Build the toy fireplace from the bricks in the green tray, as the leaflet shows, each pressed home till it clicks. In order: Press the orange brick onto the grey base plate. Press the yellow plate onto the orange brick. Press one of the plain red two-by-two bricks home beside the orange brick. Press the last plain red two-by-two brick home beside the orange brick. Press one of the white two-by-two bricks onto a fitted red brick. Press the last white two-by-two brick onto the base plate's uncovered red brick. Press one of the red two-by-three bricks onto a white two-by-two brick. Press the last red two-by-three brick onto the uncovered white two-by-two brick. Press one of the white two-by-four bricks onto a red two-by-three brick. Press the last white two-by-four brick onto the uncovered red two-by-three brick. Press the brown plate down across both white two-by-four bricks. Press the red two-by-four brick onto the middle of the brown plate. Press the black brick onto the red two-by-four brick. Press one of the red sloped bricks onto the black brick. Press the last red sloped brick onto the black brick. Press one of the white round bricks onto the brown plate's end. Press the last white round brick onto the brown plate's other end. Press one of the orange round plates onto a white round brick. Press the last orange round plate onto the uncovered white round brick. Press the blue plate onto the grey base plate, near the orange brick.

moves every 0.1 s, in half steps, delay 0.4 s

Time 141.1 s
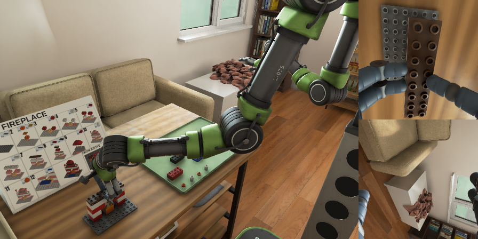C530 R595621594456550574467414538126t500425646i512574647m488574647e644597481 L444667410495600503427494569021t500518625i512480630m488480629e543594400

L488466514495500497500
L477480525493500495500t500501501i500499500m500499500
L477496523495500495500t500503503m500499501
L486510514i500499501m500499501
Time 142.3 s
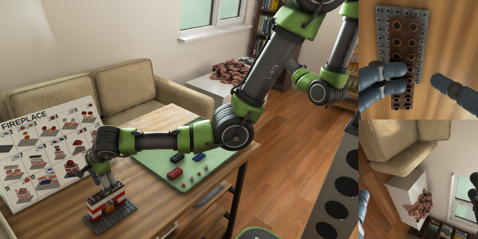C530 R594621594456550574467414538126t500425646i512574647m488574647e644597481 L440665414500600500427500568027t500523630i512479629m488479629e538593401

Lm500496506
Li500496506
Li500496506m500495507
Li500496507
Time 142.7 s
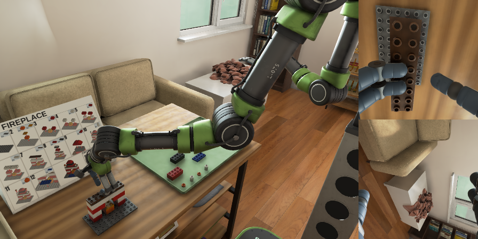C530 R595621594455550574467414538126t500425646i512574647m488574647e644597481 L440665413500600499427501568027t500523630i512479627m488479627e537592401

L506520499i500496507m500495507
L504504499i500495507m500495507
L504490499
L504484499m500494505
L506474497i500496502
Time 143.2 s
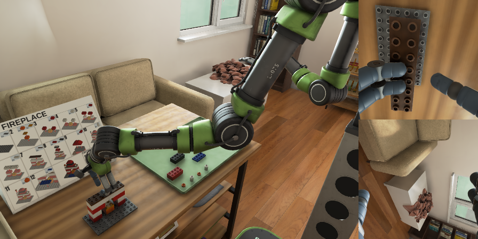C530 R595621594455550574467414538126t500425646i512574647m488574647e644597481 L440665414500600499427501568028t500523630i512478629m488478628e537592401

L506462497i500499500m500498501
L504460499i500503497m500502497
Li500504496m500504496
L502488500m500504496
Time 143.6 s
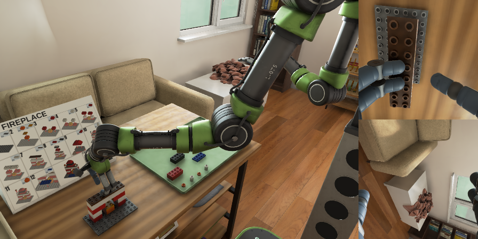C530 R594621594456550574466414538126t500425646i512574647m488574647e644598481 L440664414501600499427501569031t500523630i512475635m488475634e538593401

hold
hold
hold
Lt500501500
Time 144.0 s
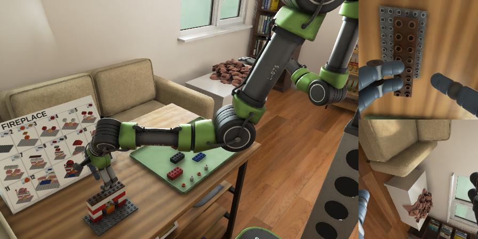C530 R594621594456550574467414538126t500425646i512574647m488574647e644597481 L440658414500600500427500569030t500523630i512476633m488476633e539593401

Lt500507506i500494505m500494505
L502500500t500523515i500478514m500478514
Lt500540516i500460516m500460516
Lt500540510i500457509m500457509
hold
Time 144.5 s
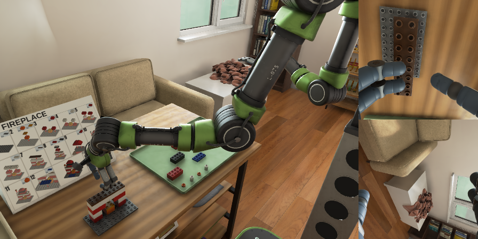C530 R594621594456550574466414538126t500425646i512574647m488574647e644597481 L440658414500600500427500569029t500523630i512477631m488478631e539593401

Lt500513499i500486499m500486499
Lt500506498i500495499m500495499
hold
L504498501t500497499i500504500m500504500
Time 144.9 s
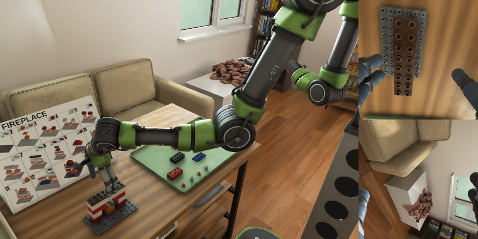C530 R594621594456550574466414538126t500425646i512574647m488574647e644597481 L440658414500600500427500569103t500561647i512440648m488440648e539593401

L511492507t500488500i500512500m500512500
L522486515500500502500t500488500i500512500m500512500
L538486525t500488500i500510500m500511500
L549494532500502500500t500489500i500510500m500511500
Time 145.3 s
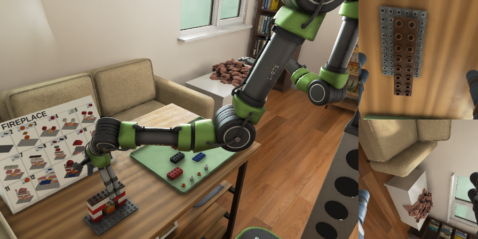C530 R594621594456550574466414538126t500425646i512574647m488574647e644597481 L440658414500600500427500569126t500574646i512426647m488426647e539593401

L553500535t500488500i500511500m500511500
L553506535t500489500i500511500m500511500
L553510535500502500500t500489500i500511500m500511500
L553512535500504500500t500489500i500511500m500511500
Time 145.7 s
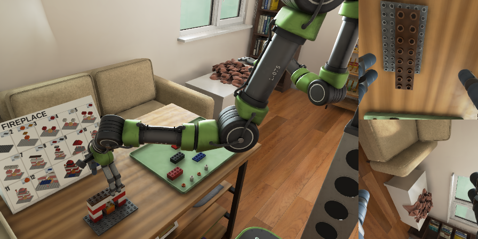C530 R594621594456550574466414538126t500425646i512574647m488574647e644597481 L443657416499600500427500569105t500561646i512439647m488440647e543594402

L553512535t500488500i500511500m500511500
L553512537500504498500t500488500i500511500m500512500
L553512535t500494500i500512500m500511500
L553512537500504500500t500495500i500505500m500505500
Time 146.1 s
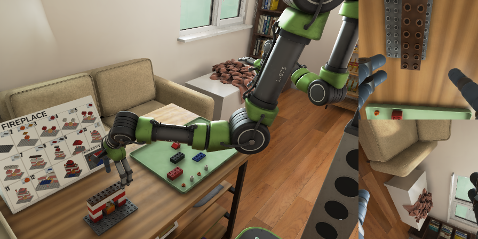C530 R594621594456550574466414538126t500425646i512574647m488574647e644597481 L452658422500600500428500569078t500547646i512452647m488453647e551596402

L553514535t500496500i500505500m500504500
L553514535t500495499i500502499m500503499
L553514535500504500500t500498500i500503500
L553512537i500502500m500501500
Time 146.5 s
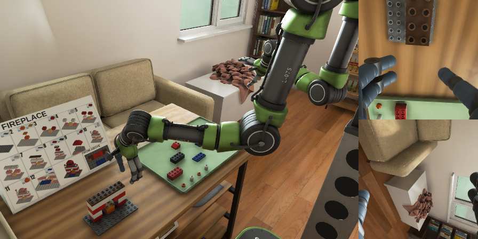C530 R594621594456550574466414538126t500425646i512574647m488574647e644597481 L461660429500600499429501571051t500534646i512465647m488466647e558597402

L553512535500504500500i500501500
L553512535
L553512535502504500500
L553514535
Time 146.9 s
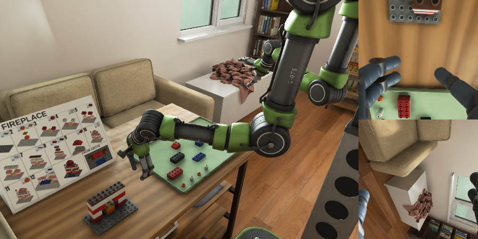C530 R594621594456550574466414538126t500425646i512574647m488574647e644597481 L470662435500600499431501572043t500530645i512470647m488470646e566597401

L553512535500504500500
L553512535500504498500
L553512535502506498500
L553514535
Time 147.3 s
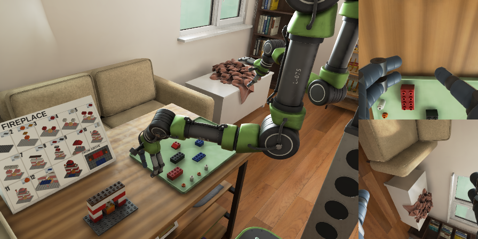C530 R594621594456550574466414538126t500425646i512574647m488574647e644597481 L479665441500600499432501574043t500530646i512471647m488470647e571597399

L553516535502504500500
L551516535502504500500
L551518533502504498500
L545520532502504500500
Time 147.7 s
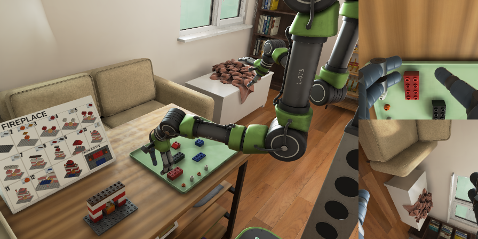C530 R594621594456550574466414538126t500425646i512574647m488574647e644597481 L488667448500600499434501575043t500530646i512471647m488470647e575597397

L535524523
L526524515500500502500
L515516508
hold
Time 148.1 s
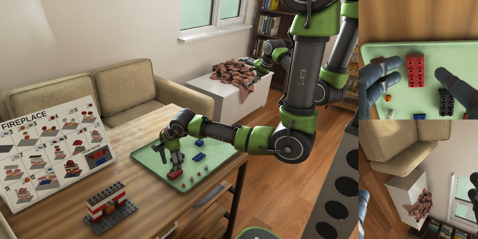C530 R594621594456550574466414538126t500425646i512574647m488574647e644597481 L497670454501600499436501577043t500530646i512471647m488470647e578597394

L502502500
hold
hold
hold
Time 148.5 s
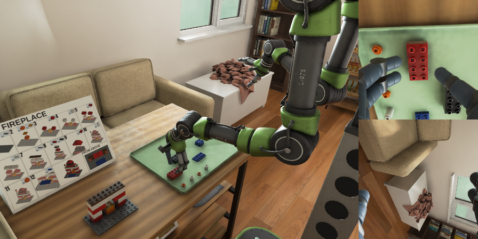C530 R594621594456550574466414538126t500425646i512574647m488574647e644597481 L502674458500600499436501577043t500530646i512471647m488470647e578596392

L502524498
L502544498t500495500i500504500m500505500
L502546498t500492500i500508500m500508500
L500532500t500492498i500506499m500506499
L500516500t500497500i500503500m500503500
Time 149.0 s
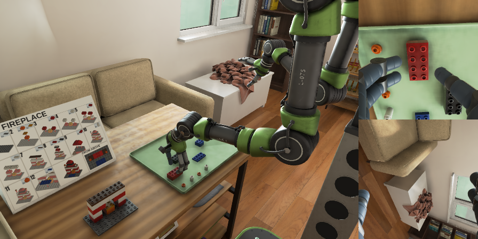C530 R594621594456550574466414538126t500425646i512574647m488574647e644597481 L502674458500600500436501577043t500530646i512471647m488470647e578596392

Lt500499500m500502500
Lt500490497i500509498m500508498
L500498498t500480492i500517495m500515495
L500490498t500474488i500522492m500519492
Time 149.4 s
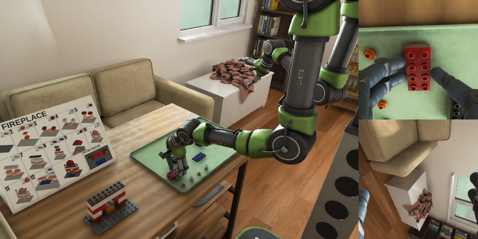C530 R594621594456550574466414538126t500425646i512574647m488574647e644597481 L502681458500600500436501577031t500524645i512476647m488476647e577597393

L500478498t500476489m500519493
L502462498t500477490i500522492m500520493
L502450498
L502460498
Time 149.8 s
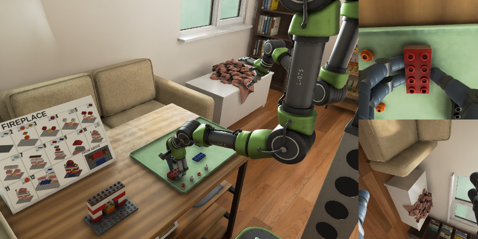C530 R594621594456550574467414538126t500425646i512574647m488574647e644597481 L502682458500600500436501577027t500521645i512477647m488479646e576597394

hold
hold
L500498500
hold
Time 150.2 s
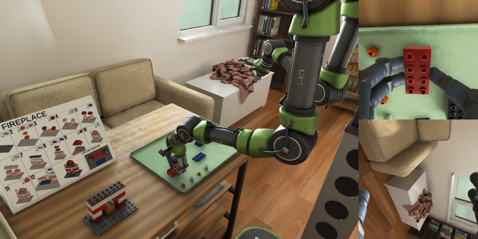C530 R594621594456550574466414538126t500425646i512574647m488574647e644597481 L502676458500600500436500577026t500520644i512477646m488479646e578596393

hold
L481480482
L459460465
L434450444500498500500
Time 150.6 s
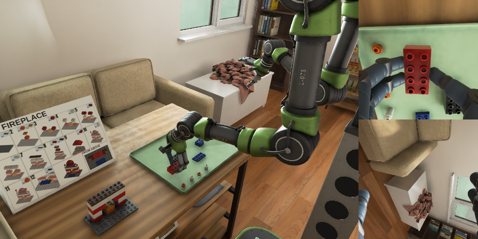C530 R594621594456550574467414538126t500425646i512574647m488574647e644597481 L502674457500600500436501577026t500520644i512477646m488479646e578596392

L416452433498498500500
L407458424
L400462421496498499500
L400464419
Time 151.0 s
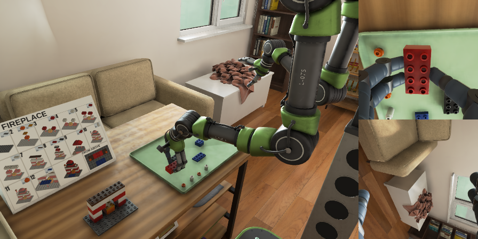C530 R594621594456550574467414538126t500425646i512574647m488574647e644597481 L499671455500600500436501577026t500520644i512477646m488479646e579596393

L400464419496498499500
L402462418
L402464418496498501500
L402464418496498501500
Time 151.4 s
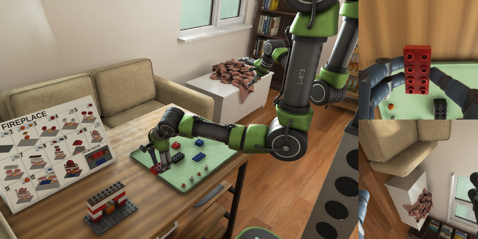C530 R594621594456550574467414538126t500425646i512574647m488574647e644597481 L484664443501600499436501576026t500520644i512477646m488479646e574597398

L402466418496496499500
L402476418
L405490422
L429516441t500478491i500523491m500520492
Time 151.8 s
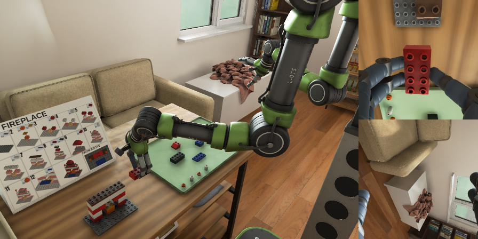C530 R594621594456550574466414538126t500425646i512574647m488574647e644597481 L467658430501600497435503576026t500520644i512477646m488479646e562597402

L456532462498500500500
L481530482
hold
L502504498
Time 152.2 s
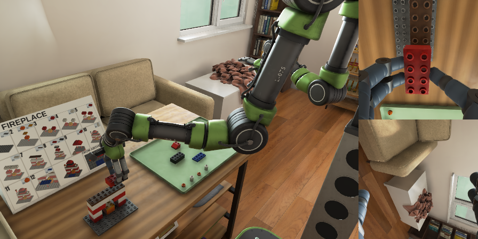C530 R594621594456550574466414538126t500425646i512574647m488574647e644597481 L449654416502600496434505575026t500520644i512477646m488479646e546595402

hold
hold
hold
L504498497
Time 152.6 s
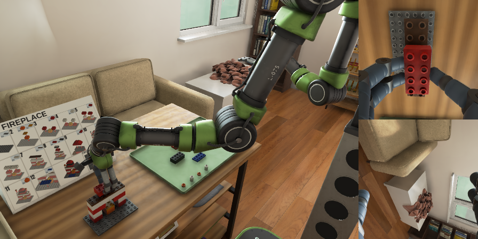C530 R594621594456550574466414538126t500425646i512574647m488574647e644597481 L443658411503600495434505575025t500521644i512477646m488479646e540593401

L506500497
L506502497
L504504497
hold
L502504498
